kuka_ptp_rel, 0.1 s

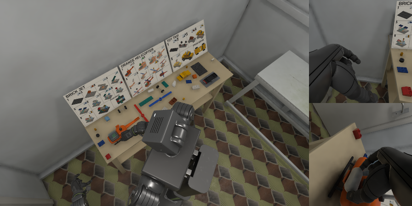R joints -14 20 -27 112 12 -43 -42, 390 -91 59, 45 -18 -87, 44 90 4, 32, tips 12 8 104, 13 68 105, 5 38 53, -9 36 47, -18 35 43. L joints 19 82 -49 118 69 -17 49, 440 261 221, 2 -60 -80, -100 -1 -1, 47, tips 13 2 104, 13 -79 105, 5 -37 62, -9 -34 55, -18 -33 50. Torso joints 870. Base. Camera 49 224 1404, 17 -43 -89, -91 -42 2

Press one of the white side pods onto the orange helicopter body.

R: GRIP(36.8)
R: SET_thumb({thumb_x -0.2, thumb_y -2.4, thumb_z -0.1})
R: SET_index({index_x -0.1, index_y 2.1, index_z 0.0})
